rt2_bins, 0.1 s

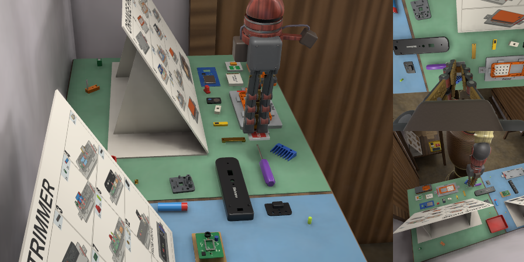R 432 -236 879, -1 -1 -100, -24 -97 1, 11. Base. Camera 839 572 1418, -29 -80 -53, -94 33 2

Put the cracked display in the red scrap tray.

0 137 142 129 128 128 130 243 128 128 128
